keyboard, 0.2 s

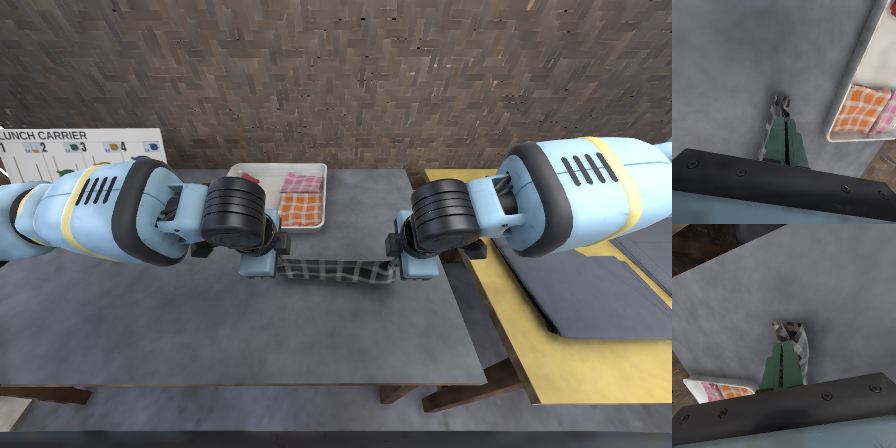R 132 391 271, -1 94 33, 0 33 -94, 1. L -125 391 274, 1 94 33, 0 -33 94, 2. Base. Head 0 46. Camera 1304, 0 72 69, 100 0 0

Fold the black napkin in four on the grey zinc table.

R> d1 x1 L> x2 B -31 -2 -0.1
